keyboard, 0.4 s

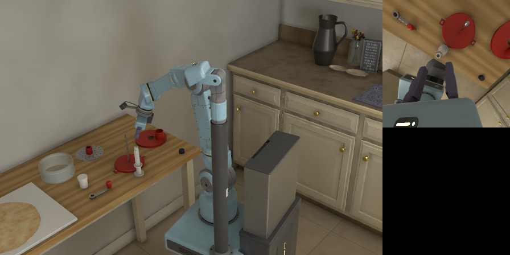R -276 1011 1730, -35 94 2, 3 -1 100, 38. Base. Camera 1222, -2 50 86, 100 5 0

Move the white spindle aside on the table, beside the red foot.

> a4 f15 s6 e1 j1
